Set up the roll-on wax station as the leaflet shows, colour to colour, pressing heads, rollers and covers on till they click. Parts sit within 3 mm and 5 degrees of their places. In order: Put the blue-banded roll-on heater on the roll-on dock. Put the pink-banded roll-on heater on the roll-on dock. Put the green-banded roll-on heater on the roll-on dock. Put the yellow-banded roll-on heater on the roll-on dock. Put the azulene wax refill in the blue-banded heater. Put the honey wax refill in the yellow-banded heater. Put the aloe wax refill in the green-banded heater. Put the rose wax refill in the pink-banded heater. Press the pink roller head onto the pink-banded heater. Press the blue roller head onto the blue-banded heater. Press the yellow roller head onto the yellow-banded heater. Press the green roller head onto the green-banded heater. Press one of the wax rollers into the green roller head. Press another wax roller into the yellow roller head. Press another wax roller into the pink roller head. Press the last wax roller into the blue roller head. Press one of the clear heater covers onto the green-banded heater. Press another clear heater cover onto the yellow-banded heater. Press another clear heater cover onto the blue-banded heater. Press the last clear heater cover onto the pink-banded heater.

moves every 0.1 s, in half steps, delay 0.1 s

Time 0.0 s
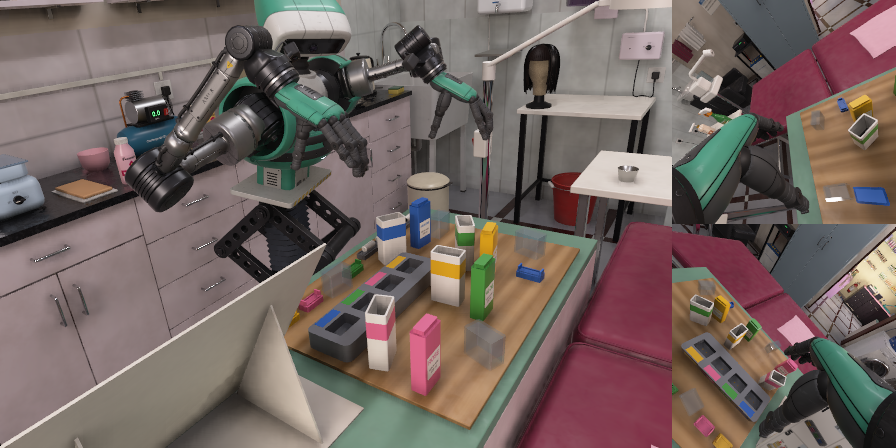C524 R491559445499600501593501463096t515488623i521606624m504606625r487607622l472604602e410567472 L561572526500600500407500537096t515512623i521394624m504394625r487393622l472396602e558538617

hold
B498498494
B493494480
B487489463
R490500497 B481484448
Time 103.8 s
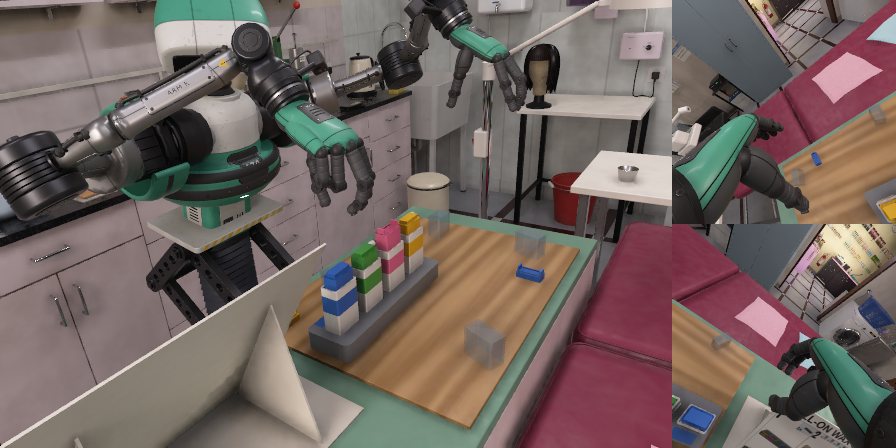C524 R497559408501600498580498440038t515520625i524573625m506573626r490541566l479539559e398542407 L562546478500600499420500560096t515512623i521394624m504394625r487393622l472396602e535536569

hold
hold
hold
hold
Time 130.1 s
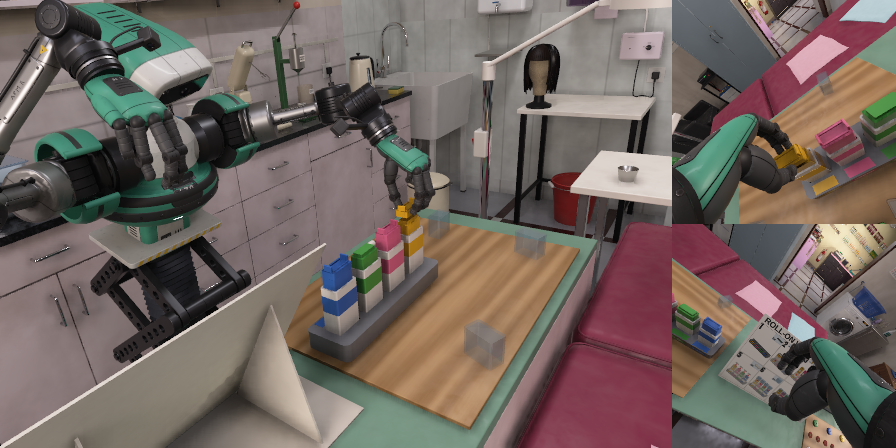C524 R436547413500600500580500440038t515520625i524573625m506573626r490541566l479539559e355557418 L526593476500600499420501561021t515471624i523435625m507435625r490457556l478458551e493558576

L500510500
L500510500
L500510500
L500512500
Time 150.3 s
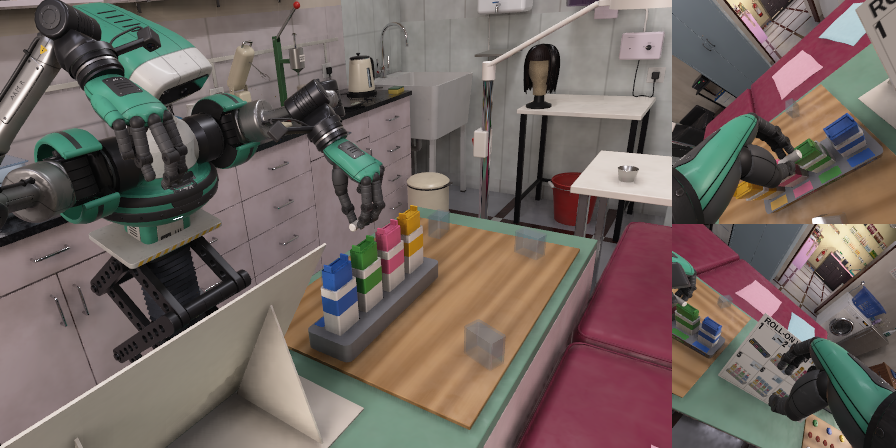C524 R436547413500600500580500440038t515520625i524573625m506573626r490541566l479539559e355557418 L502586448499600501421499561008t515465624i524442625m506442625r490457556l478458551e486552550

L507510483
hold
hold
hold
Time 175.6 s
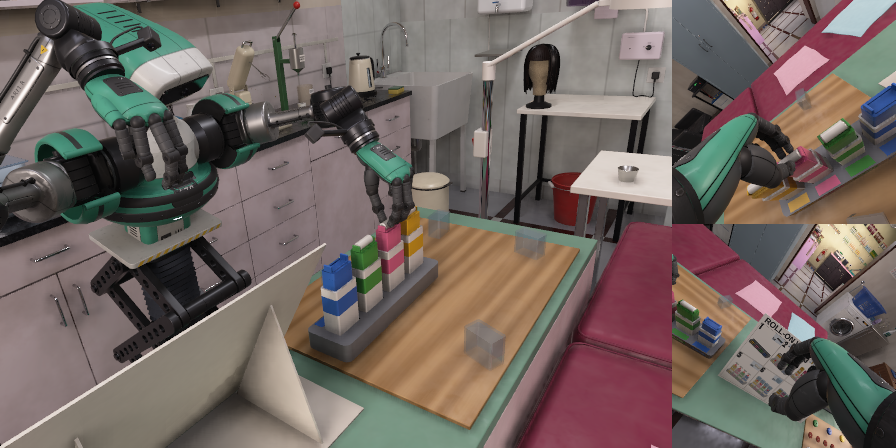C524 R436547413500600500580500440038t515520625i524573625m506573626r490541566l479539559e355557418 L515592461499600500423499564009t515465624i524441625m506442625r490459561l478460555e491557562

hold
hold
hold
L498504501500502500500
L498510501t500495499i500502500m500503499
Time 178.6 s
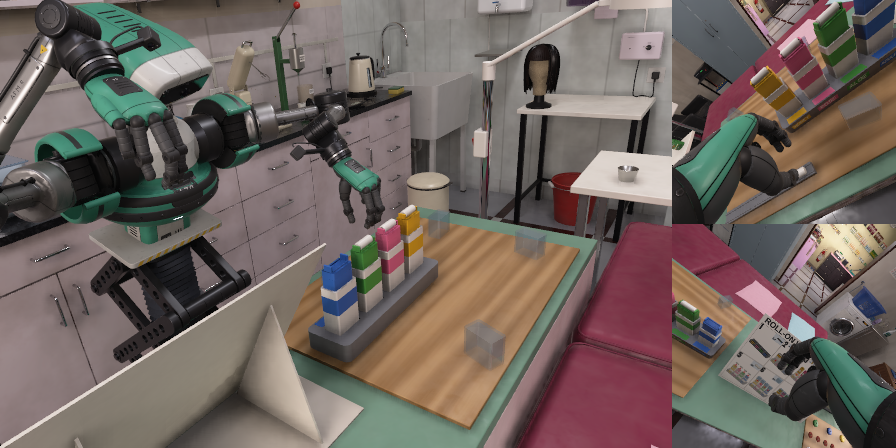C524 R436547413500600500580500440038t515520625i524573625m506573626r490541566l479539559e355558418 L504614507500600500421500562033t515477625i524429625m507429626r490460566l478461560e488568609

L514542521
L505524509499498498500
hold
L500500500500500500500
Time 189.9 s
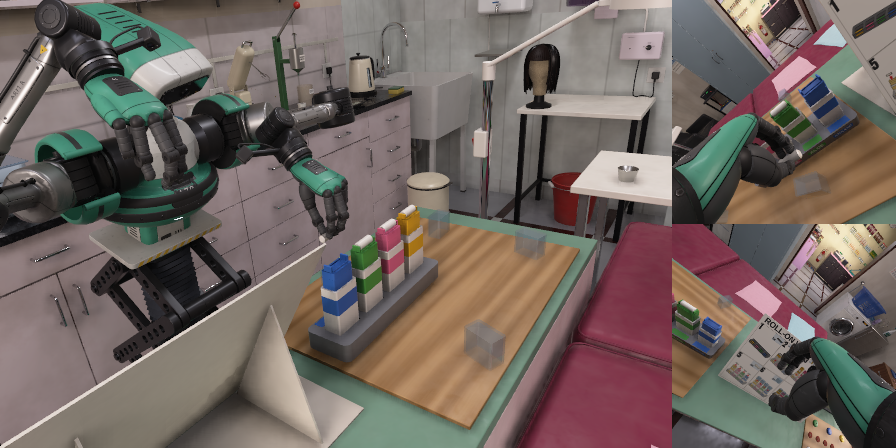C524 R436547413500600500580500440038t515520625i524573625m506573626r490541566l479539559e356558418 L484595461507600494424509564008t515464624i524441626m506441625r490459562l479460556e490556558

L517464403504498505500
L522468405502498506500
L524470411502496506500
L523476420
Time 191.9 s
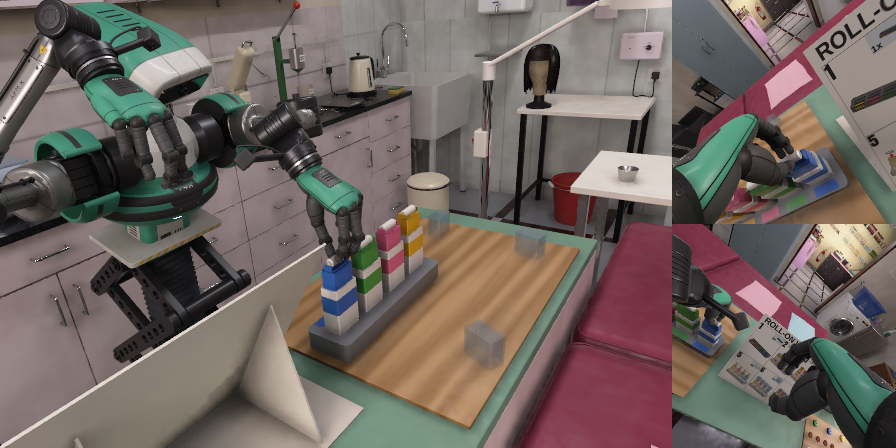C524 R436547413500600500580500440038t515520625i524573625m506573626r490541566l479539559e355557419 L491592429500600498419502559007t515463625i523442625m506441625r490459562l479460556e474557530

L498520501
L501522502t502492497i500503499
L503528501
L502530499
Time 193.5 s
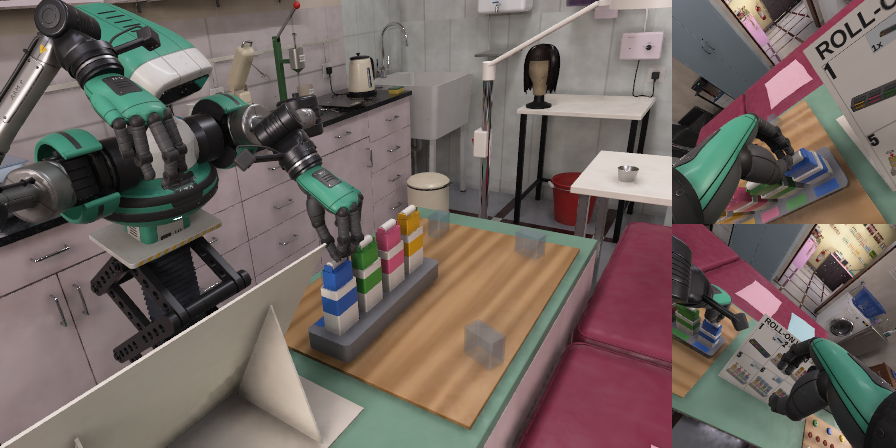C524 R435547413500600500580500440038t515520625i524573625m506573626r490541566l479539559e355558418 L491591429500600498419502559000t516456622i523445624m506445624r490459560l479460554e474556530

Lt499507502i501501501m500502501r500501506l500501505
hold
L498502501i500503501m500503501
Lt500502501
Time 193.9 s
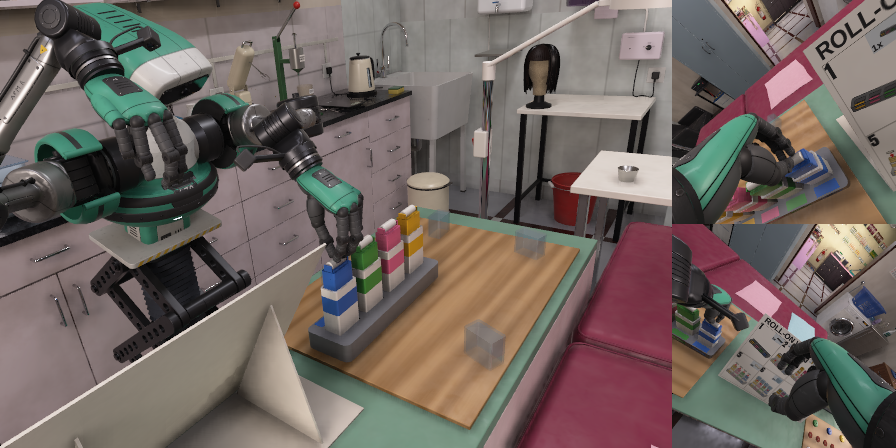C524 R436547413500600500580500440038t515520625i524573625m506573626r490541566l479539559e355558418 L491591429500600498419502559000t515461624i524446625m506447625r491460565l479461559e474556530

Lt501494499i499502499m500502499r500500499
Lt501493498r500499498l500500498
Lr500500497
Ll500500497
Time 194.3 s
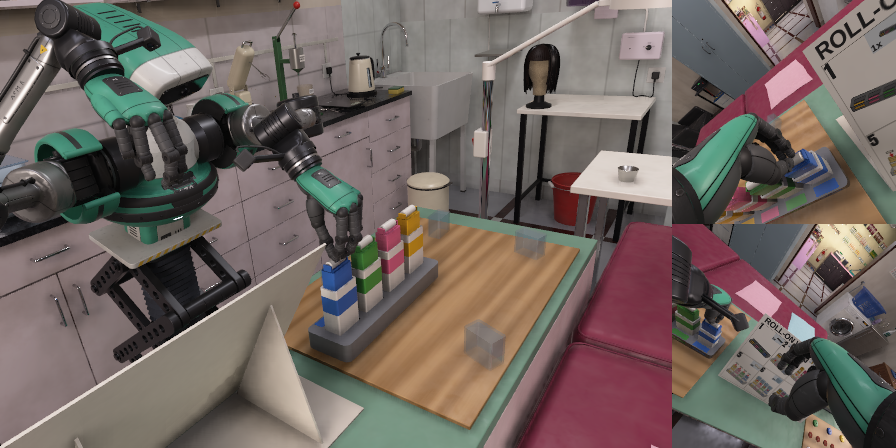C524 R436547413500600500580500440038t515520625i524573625m506573626r490541566l479539559e355558418 L491591429500600498419502559000t515459623i523448625m506446625r491460564l478461558e474556530

Lr499500498
L500502500t501499500i500499500m500501499
L500502500500502500500t500505501i501493501m500495500r500499501l501500501
Lt500513501i501489501m500488500r500500502
L500502500t500516501i501486500m500487500l501501502
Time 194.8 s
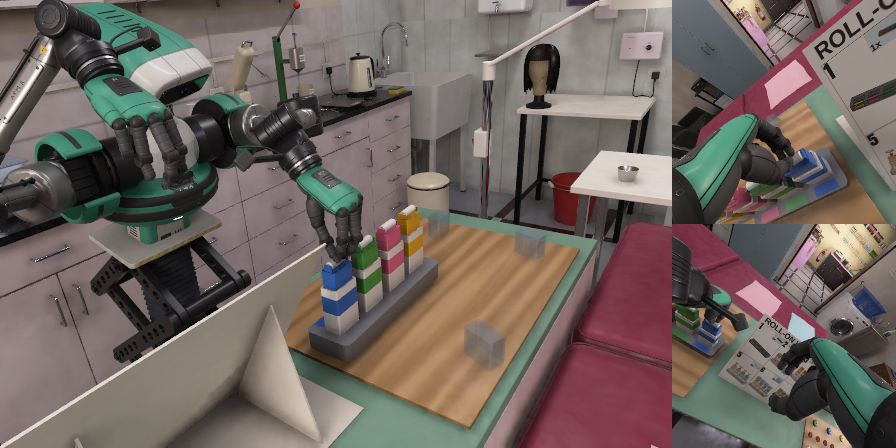C524 R436547413500600500580500440038t515520625i524573625m506573626r490541566l479539559e355558418 L491591429501600498420502560000t515460623i523444625m506444625r490460563l479461557e474556530

Lt500516501i500490500m500490500r500500502l500500502
Lt500508500r500500502l500500502
Lt500502500
hold
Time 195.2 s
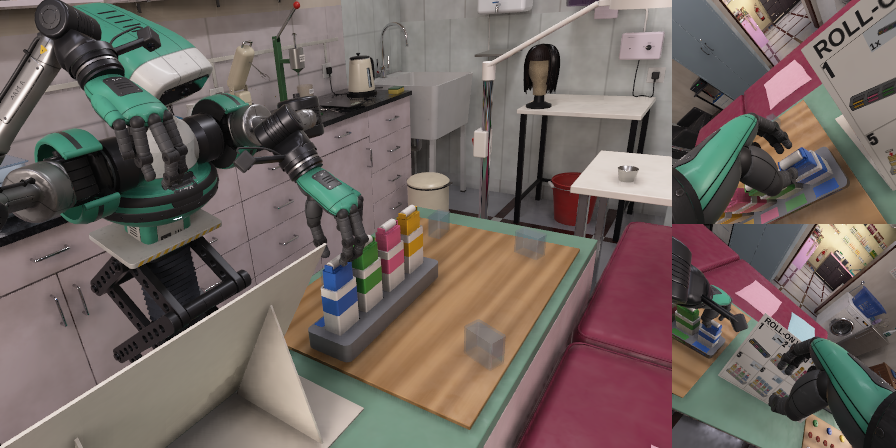C524 R436547413500600500580500440038t515520625i524573625m506573626r490541566l479539559e355558418 L491592429500600498420502560028t515475624i524432625m506432625r490460566l479461559e474556531

hold
hold
L501498502
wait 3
L497506499502498499500
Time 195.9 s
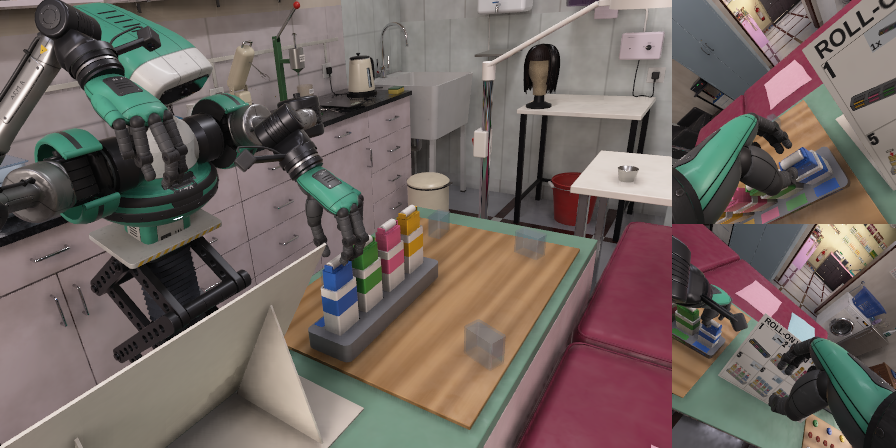C524 R436547413500600500580500440038t515520625i524573625m506573626r490541566l479539559e355558418 L491592429500600498420502560028t515475624i524432625m506432625r490460566l479461559e474556531

L497510499502496499500t500497500i500502500m500502500
L497510499i500501500m500501500
Lt501491498i499504499m500504499r500500498l500500499
Lt500499500i500501500m500501500r500500501l501500500
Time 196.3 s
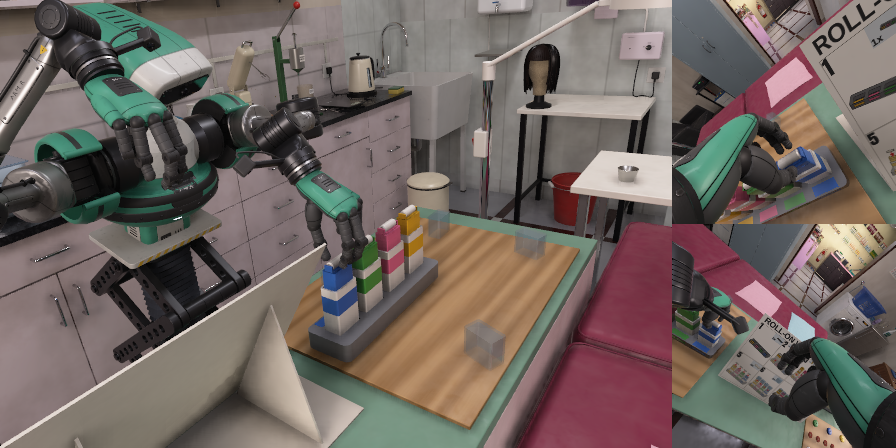C524 R436547413500600500580500440038t515520625i524573625m506573626r490541566l479539559e355558418 L491593429501600498419502558023t515471624i524434625m506433625r490460566l479461559e474556530

Lt500495499i500503499m500503499r500500499l500500499
Lt499503501i501500501m500501501r500500501l500500501
Lt499498501i500503501m500504501
Li500503501
Lt500497500i500506500m500505500
Lt500495500i500506500m500506500
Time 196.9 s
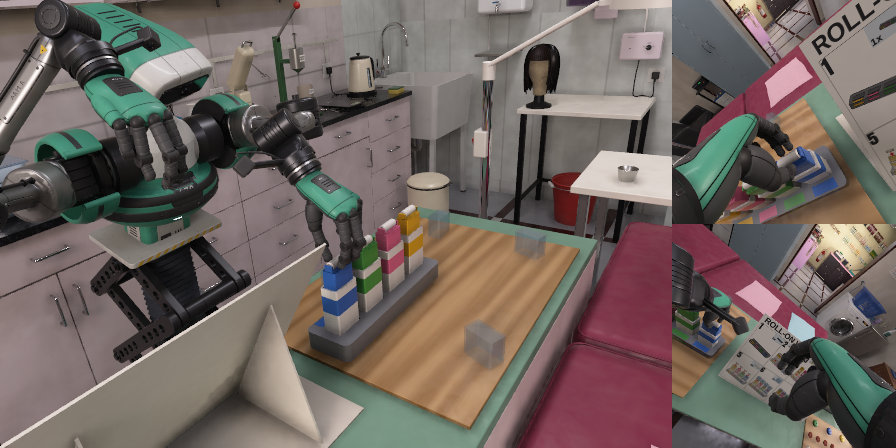C524 R436547413500600500580500440038t515520625i524573625m506573626r490541566l479539559e355558418 L491593429501600498419502558017t515469624i524437626m506438626r490460566l478461560e474556530

Lt500495500i500506500m500506500
Lt500501500m500503500
Lt501493497i499504498m500503497r500500499l500500499
Lt502484494i498507497m500506496r500500497l501500497
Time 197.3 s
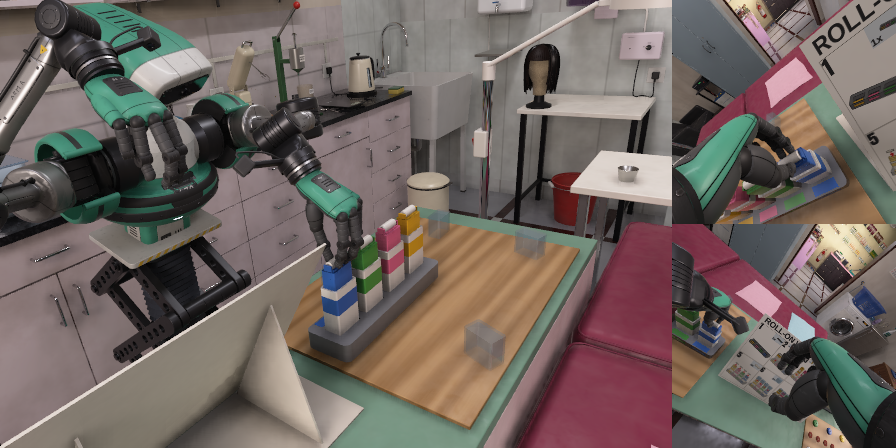C524 R436547413500600500580500440038t515520625i524573625m506573626r490541566l479539559e355558418 L491593429501600498419502558011t515468625i524443626m506442626r490460566l478461560e474556530

Lt502478492i498508496m499508495
L500494500t502480493i498509496r500500497
L498488501i498510496m499509496r500500497l501499497
L498488501
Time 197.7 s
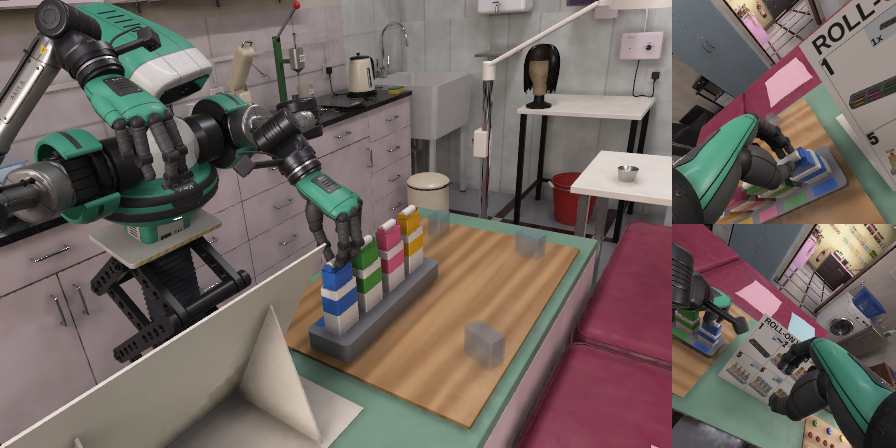C524 R436547413500600500580500440038t515520625i524573625m506573626r490541566l479539559e355558418 L491593429501600499419501558008t515465624i523442625m506442625r490460563l479461557e473556530

Lr500500497
L501496502r500500497l500500498
hold
Lr500499497l500500498
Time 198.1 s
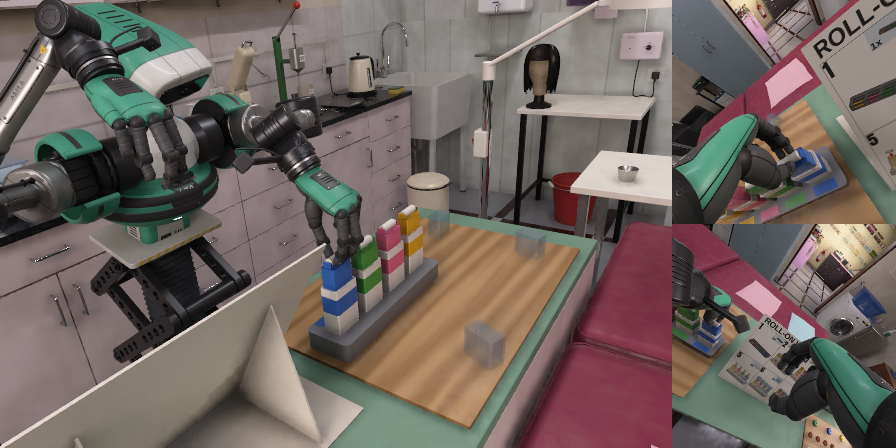C524 R436547413500600500580500440038t515520625i524573625m506573626r490541566l479539559e355558418 L491592429501600499419501558008t515465624i523443625m506442625r490460559l479460554e473556530

L500504500500502500500
L500510500500506500500t502486495i499507497m500506497
L500510500t501495499i500502499m500502499r500500501
L500504500t500501500i500499500m500499500r500501501l500500501
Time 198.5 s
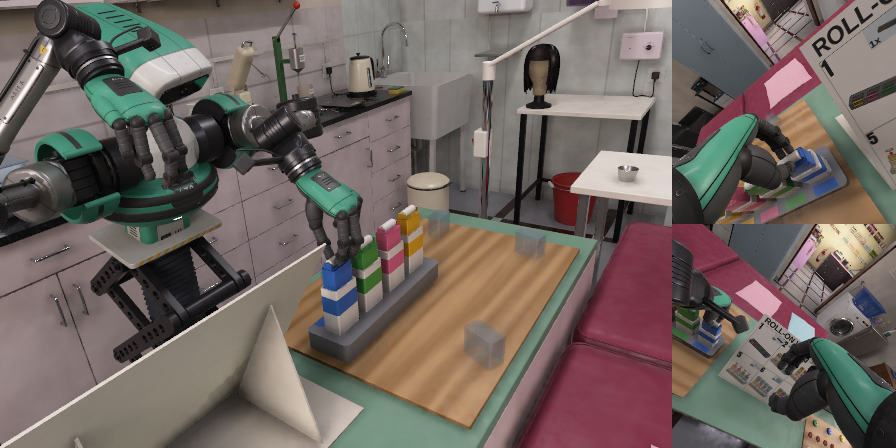C524 R436547413500600500580500440038t515520625i524573625m506573626r490541566l479539559e355558418 L491593429501600499420501560008t515465624i523442625m506442625r490459557l479460552e474556530

Li500499500m500499500
Lt500502500i500499500m500498500
Lt500502500i500498500m500498500
Lt500506500i500493500m500493500r500500502l500500501
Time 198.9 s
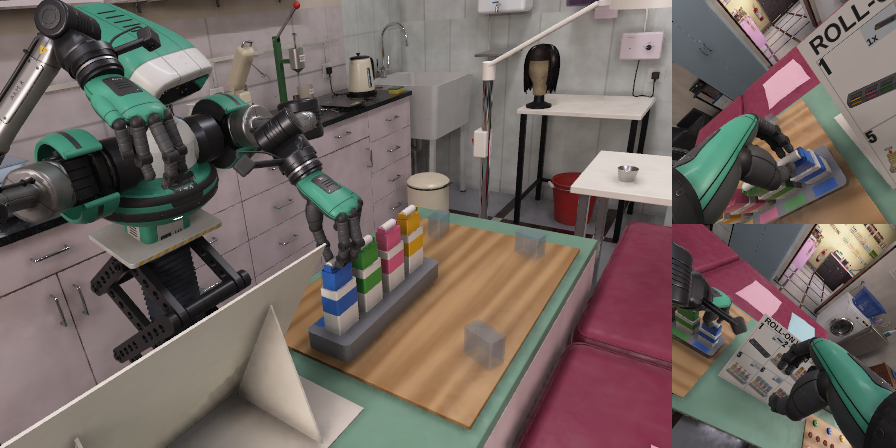C524 R436547413500600500580500440038t515520625i524573625m506573626r490541566l479539559e355558418 L491593429501600498420501560013t515468624i523440625m506440625r491460558l479460553e474557530

Lt500507500i500492500m500492500r500500503l500501504
Lt500505500r500501503
Lm500497500r500500502l500501504
L499494503r500500502l500500503
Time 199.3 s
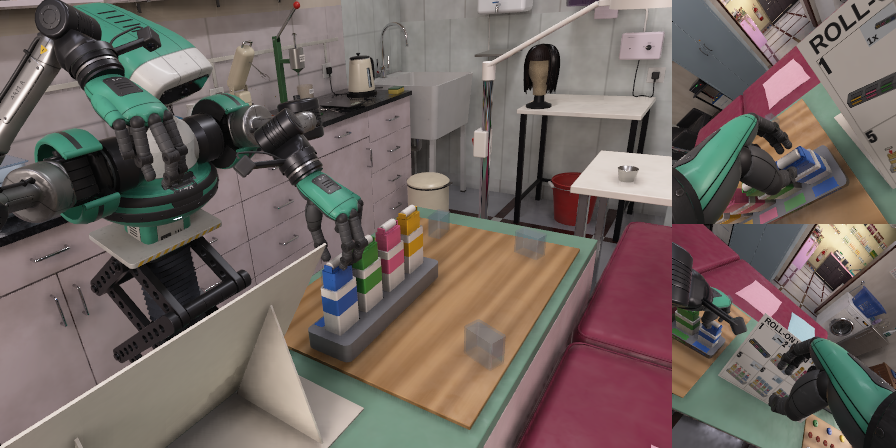C524 R436547413500600500580500440038t515520625i524573625m506573626r490541566l479539559e355558418 L491593429501600499420501560027t515474624i524432625m506432625r491461562l478461557e474557530

L499474504r500500502
L495452510t500503500i500497500m500497500r500500502
L480460539500506500500t500508500i500492500m500492500r500500502e525478534
L465484569500510500500t500512500i500488500m500488500e550486569
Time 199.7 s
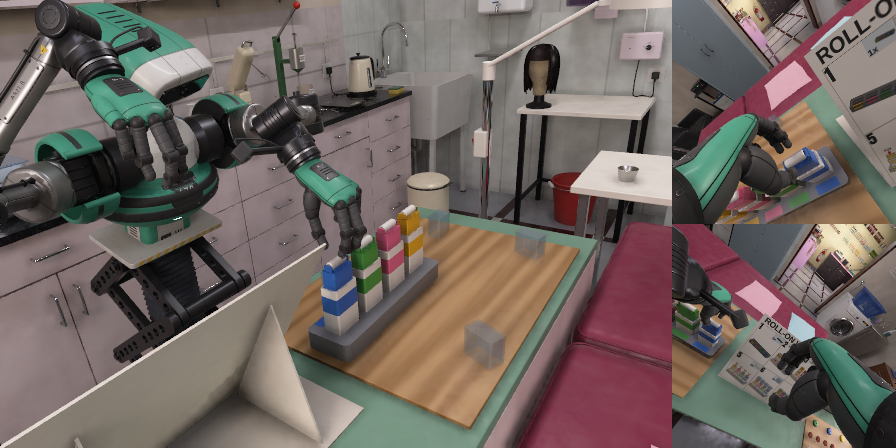C524 R436547413500600500580500440038t515520625i524573625m506573626r490541566l479539559e355558418 L490587431501600498420502561030t515475624i524431625m506431625r491460564l478461559e474555531

L459514589501512502500t500510500r499500502
L458534593503512501500r499499501
L465550593503514501500
L474556590503514501500
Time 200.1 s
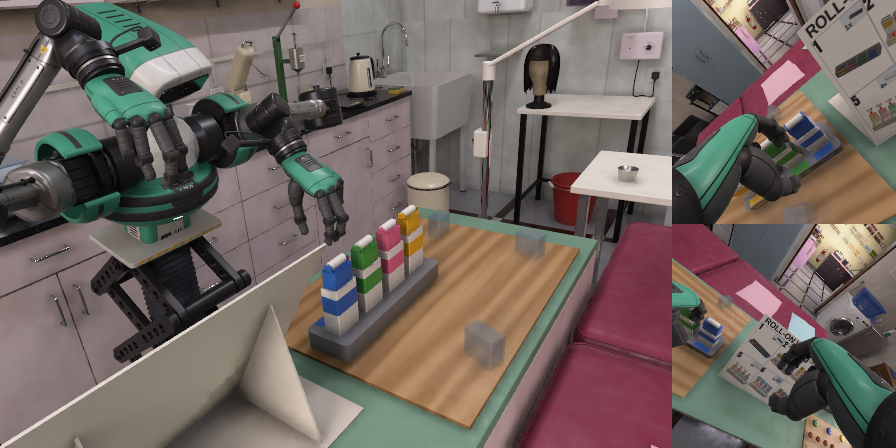C524 R436547413500600500580500440038t515520625i524573625m506573626r490541566l479539559e355557418 L482591449501600498426502567052t515486624i524420625m506420625r490460566l478461559e485555546

L497566584503514501500e533532582
L518572576504514501500e525528584
L537574563505512502500
L544566548503510501500
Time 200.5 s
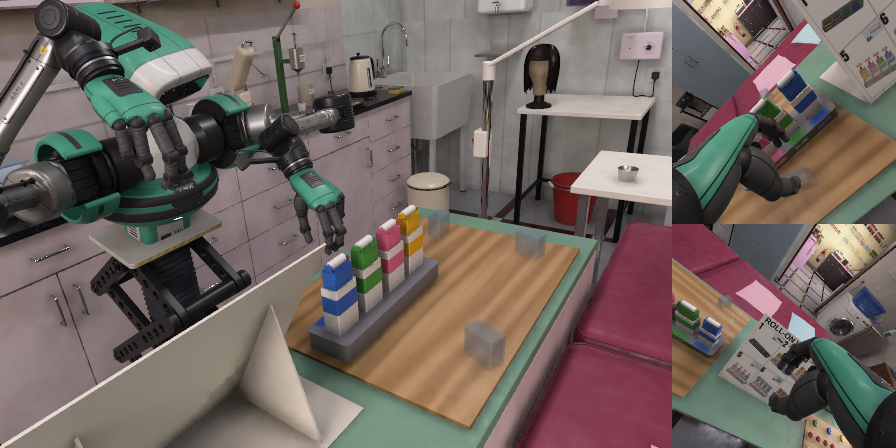C524 R436547413500600500580500440038t515520625i524573625m506573626r490541566l479539559e355558418 L483604466501600500433501574052t515487624i524420625m506420625r490460566l478461559e492561564

L534558530501508502500
L519544517500506500500
L509524507
hold
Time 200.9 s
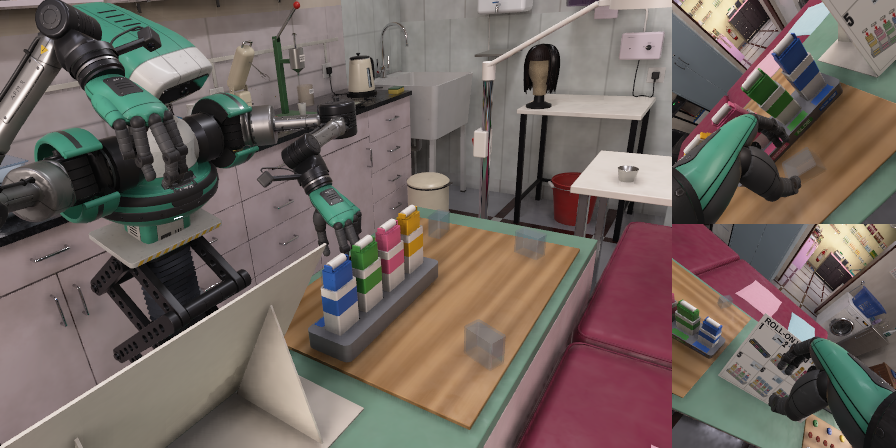C524 R436547413500600500580500440038t515520625i524573625m506573626r490541566l479539559e355557419 L489615471500600500437500578052t515487624i524420625m506420625r490460566l478461559e494567574

L500500500
hold
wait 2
L492504503
L487512505500498500500
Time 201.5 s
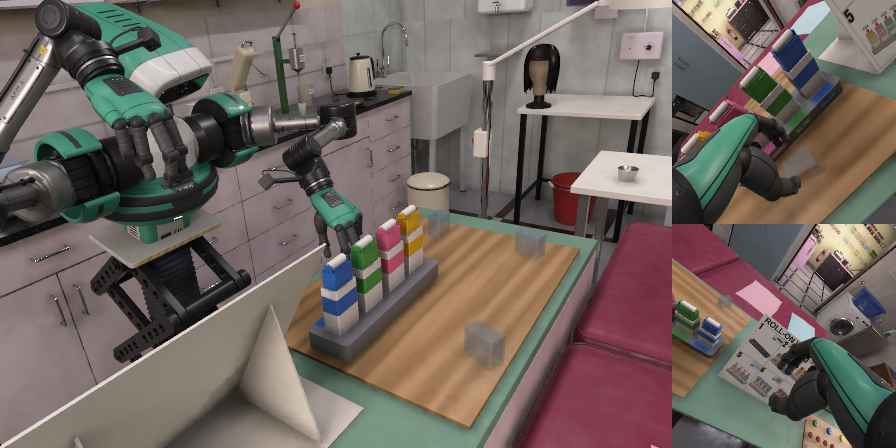C524 R436547413500600500580500440038t515520625i524573625m506573626r490541566l479539559e355557419 L489616471500600500437500578052t515487624i524420625m506420625r490460566l478461559e494568574

L491522503
L496528501
L500530500
L500528500t500497500i500503500m500503500
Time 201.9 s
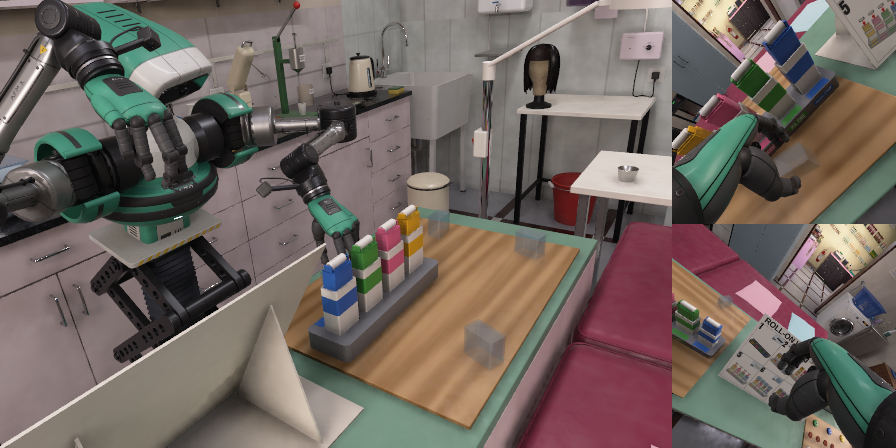C524 R436547413500600500580500440038t515520625i524573625m506573626r490541566l479539559e355557419 L488621472500600500436500577052t515487624i524420625m506420625r490460566l478461559e494570574

L500518500t500494500i500505500m500505500
L498508501i500505500m500505500
L498502501i500502500m500502500
Lt501489499i500505499m500505499r500500498l501500499
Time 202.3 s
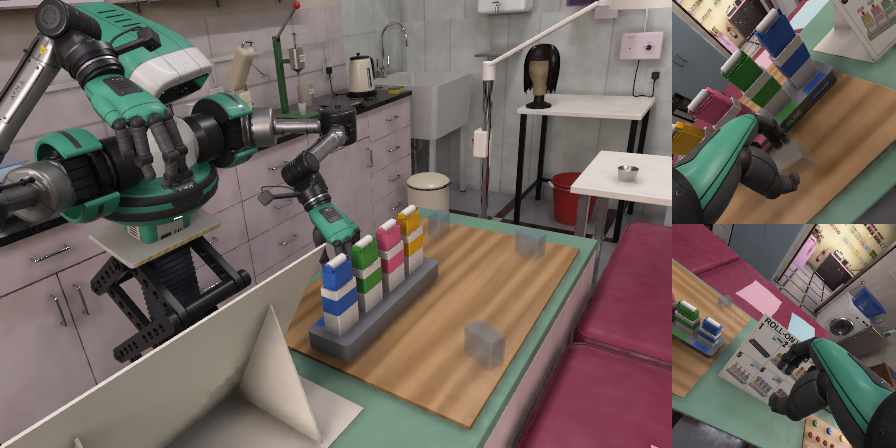C524 R436547413500600500580500440038t515520625i524573625m506573626r490541566l479539559e355557419 L487624472500600500436500577042t515481624i524424625m506424625r490460566l478461559e494572574

Lt500497500i500504500m500504500r500500501l501500500
Lt500493500i500509500m500509500
Lt500498501i500509501m500504501l500500501
Lt500501500i500505500m500501500
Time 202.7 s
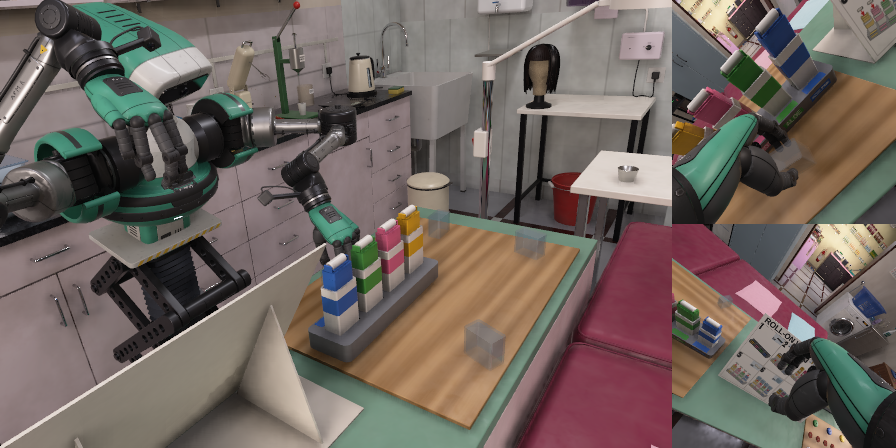C524 R436547413500600500580500440038t515520625i524573625m506573626r490541566l479539559e355557419 L487624472500600500436500577031t515477624i524431626m506430626r490460566l479461559e494572574

Lt501491498i499503499m500503499r500500499l500500499
Lt502479494i499507497m500508496r500500497l501500497
Lt503469490i498512496m499513495
Lt503472491r500500497
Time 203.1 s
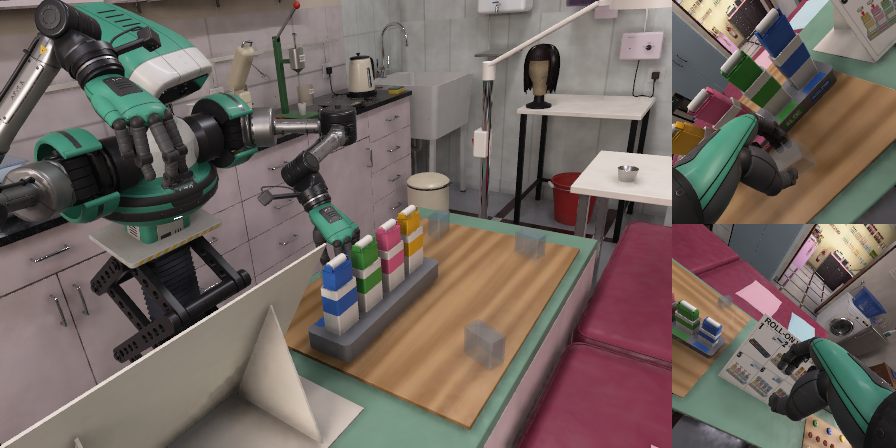C524 R436547413500600500580500440038t515520625i524573625m506573626r490541566l479539559e355557419 L487624472500600500436500577029t515475624i524431625m506431625r490460564l479461558e494572574

Lt503472490i498515496m499514495r500500497l501500497
hold
Lr500500497
L500494500r500499497l500500498
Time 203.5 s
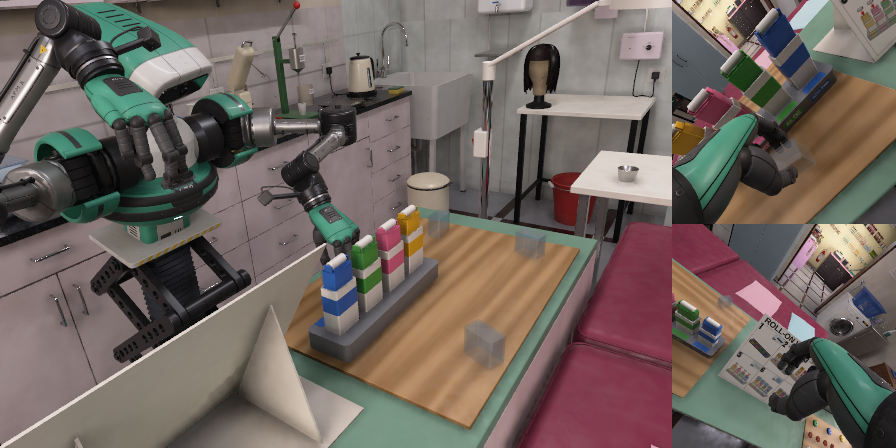C524 R436547413500600500580500440038t515520625i524573625m506573626r490541566l479539559e355557419 L487624472500600500436500577028t515474624i523431625m506431625r490460561l479461555e494572574

L500472500e502482499
L498446501e501470497
L493420498500496500500t502473490r500499498l500499498e499462492
L489400493500492500500e497458484
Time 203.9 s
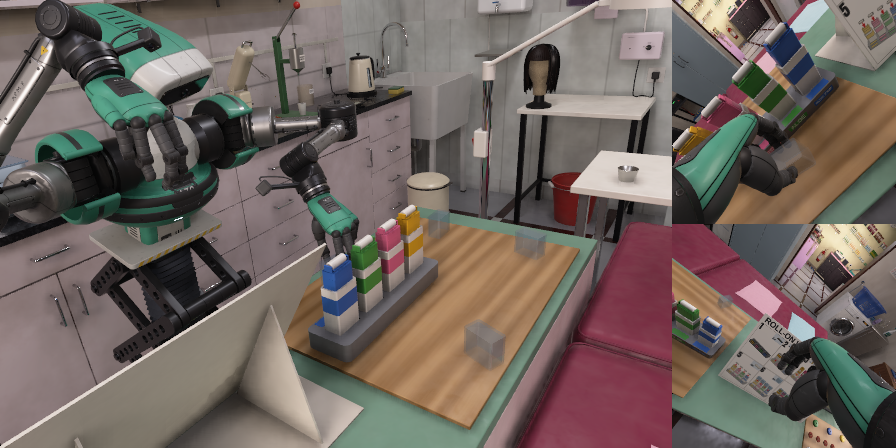C524 R436547413500600500580500440038t515520625i524573625m506573626r490541566l479539559e356558418 L487617472500600500436500577028t515474624i523431625m506431625r490459559l479461553e494569574

L481396483500490500500e493454468
L484400472500488500500r500499498l500499499e489452457
L505412454500488500500
L530426441500488500500
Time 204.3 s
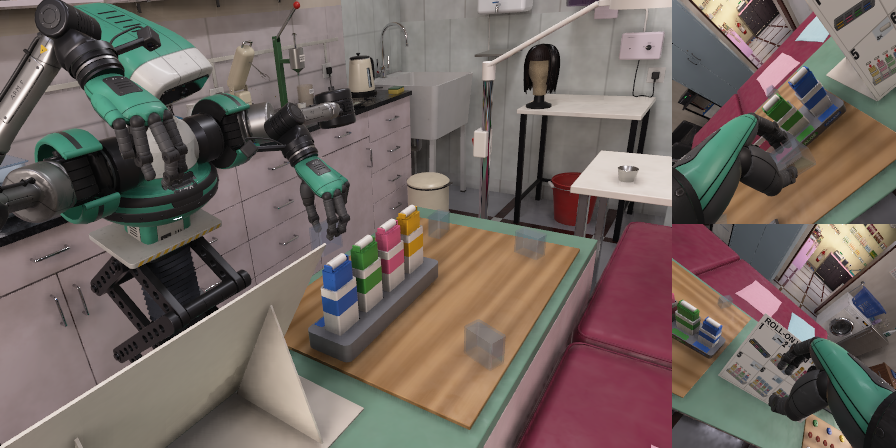C524 R436547413500600500580500440038t515520625i524573625m506573626r490541566l479539559e355558418 L485596467500600500430500572028t515474624i523431625m506431625r490458556l478459551e493559569

L550440432500488500500
L560448430500488500500
L562454434499488498500
L554464443499490498500
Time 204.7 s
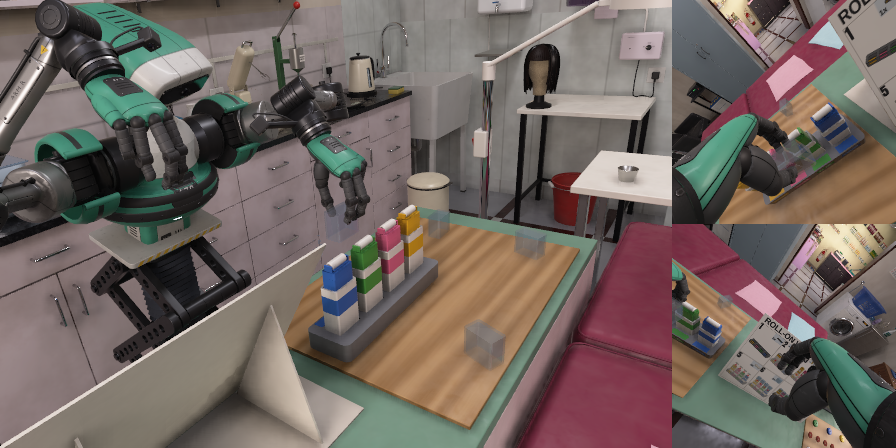C524 R436547413500600500580500440038t515520625i524573625m506573626r490541566l479539559e355558418 L495584453500600501424499565028t515474624i523431625m506431625r490458556l478459551e488554554

L540482456497494499500
L526500472497496499500e484492474
L515506488e494496489
L506502498
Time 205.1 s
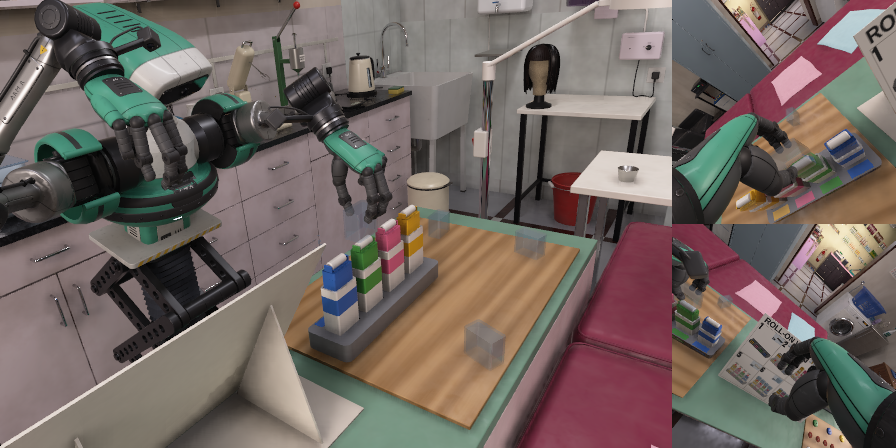C524 R436547413500600500580500440038t515520625i524573625m506573626r490541566l479539559e355558418 L502581445500600500422500562028t515474624i523431625m506431625r490458556l478459551e483552544

hold
L500500500t501473490r499499500l500499500
hold
L498504501497498499500
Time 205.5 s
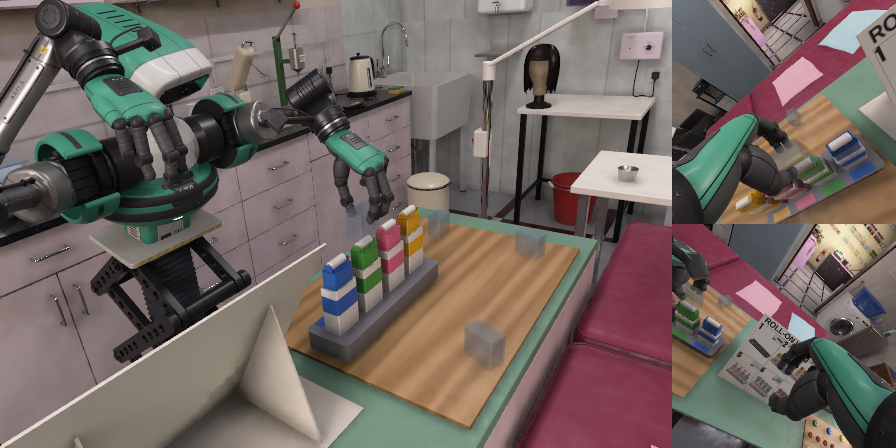C524 R436547413500600500580500440038t515520625i524573625m506573626r490541566l479539559e355558418 L503581444500600500421500562028t515474624i523431625m506431625r490457556l478458551e483552544

L497510503497498497500
L499514503
L499514503
L501516502500498500500
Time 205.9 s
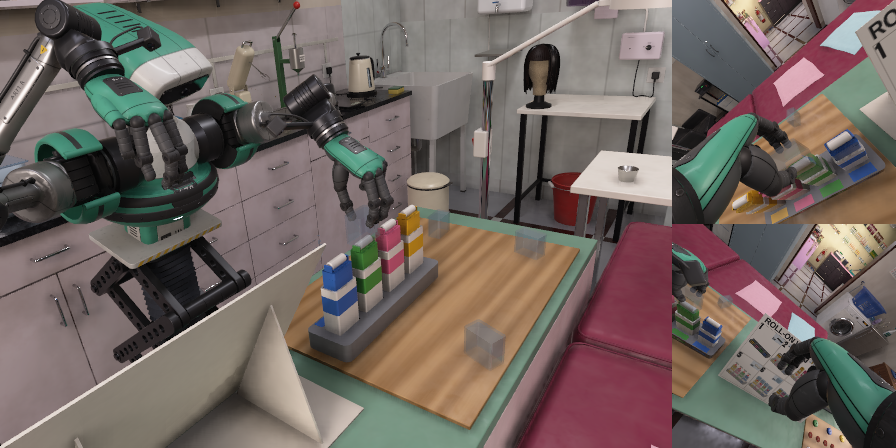C524 R436547413500600500580500440038t515520625i524573625m506573626r490541566l479539559e355558418 L503584445502600498421502561028t514474624i523431625m506431625r490457556l478458551e484553545

L500516500
L500514500
L500510500
L501510502
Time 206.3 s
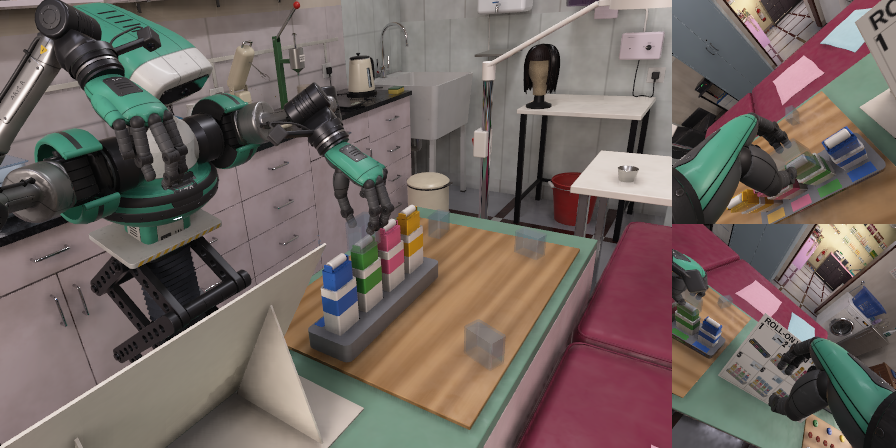C524 R436547413500600500580500440038t515520625i524573625m506573626r490541566l479539559e355558418 L503587445502600498420502561028t514474624i523431625m506431625r490457556l478458551e484554545

L501512502
L500512500
hold
hold
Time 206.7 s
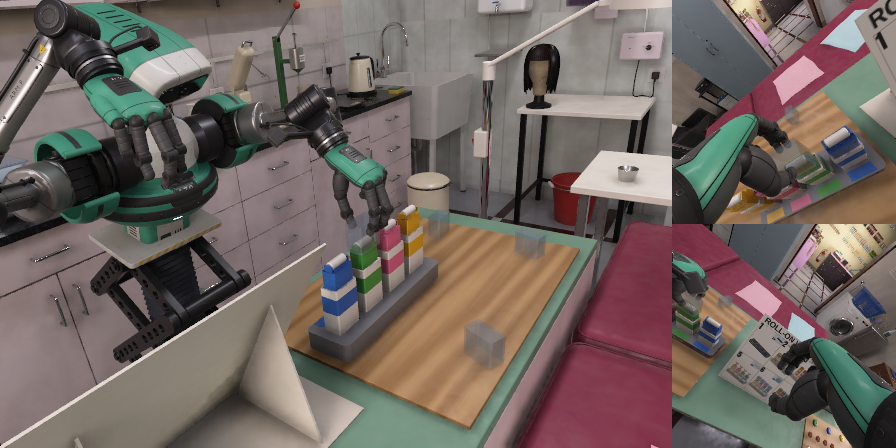C524 R435547413500600500580500440038t515520625i524573625m506573626r490541566l479539559e355558418 L502587445502600498420503561028t514474623i523431625m506431625r490457556l478458551e484555545

hold
L501482502
L501460502
L500464500
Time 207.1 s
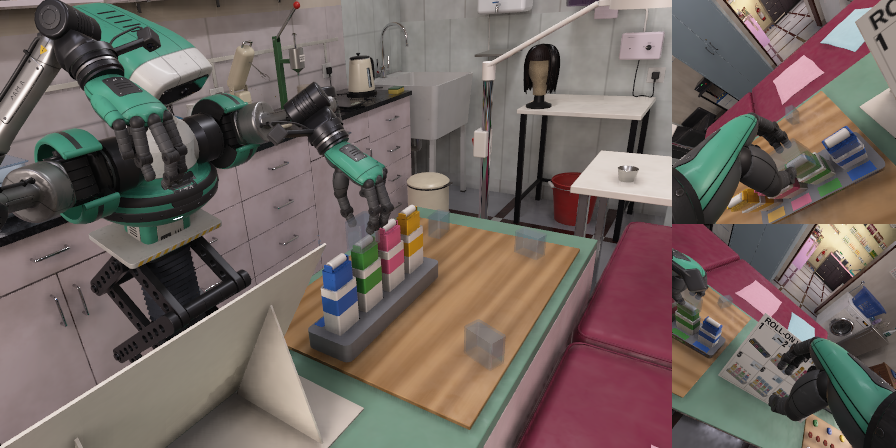C524 R436547413500600500580500440038t515520625i524573625m506573626r490541566l479539559e355558418 L503585445501600499420502561028t514474623i523431625m506431625r490457556l478458551e484554545

hold
Lt503473491i499516495
L500500500
hold
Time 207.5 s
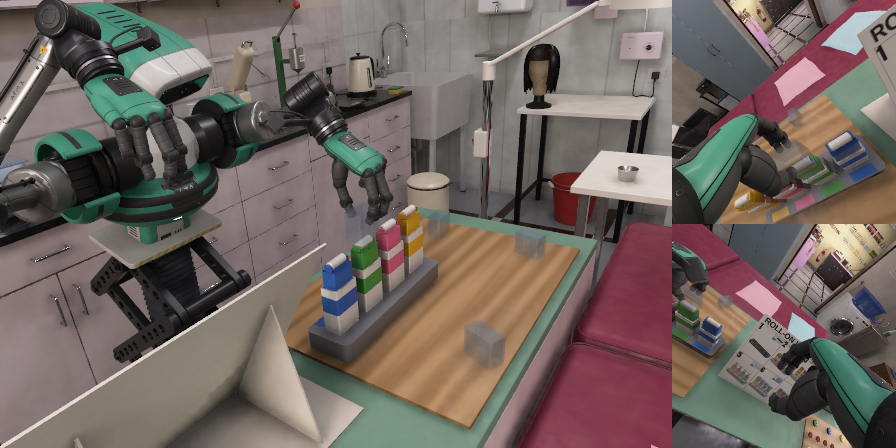C524 R436547413500600500580500440038t515520625i524573625m506573626r490541566l479539559e355558418 L503582445502600498420502561028t514474623i523431625m506431625r490457556l478458551e483552545

hold
L498500501500496500500
L498504501502492499500
L498508501
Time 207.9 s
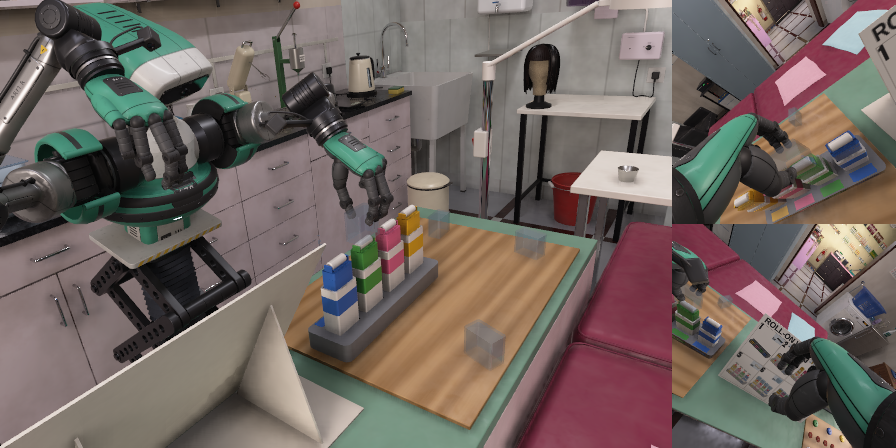C524 R436547413500600500580500440038t515520625i524573625m506573626r490541566l479539559e355558418 L502582445502600499419502559028t514474623i524432625m506431625r490457556l478458551e483553545

L500512500
L500516500500498500500t504472491
L500516500
L500514500
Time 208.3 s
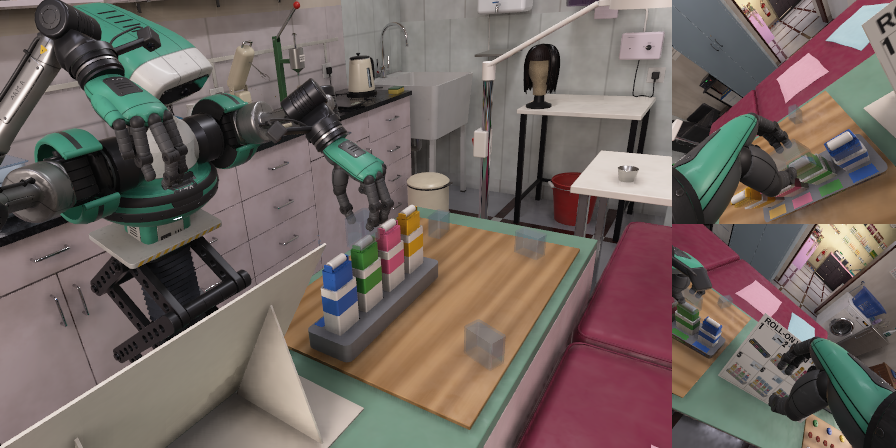C524 R436547413500600500580500440038t515520625i524573625m506573626r490541566l479539559e355558418 L503585445502600499418502557028t514474624i524432625m506431625r490457556l478458551e483553544

L500512500
L500512500e501498504
L498510501
L498506501
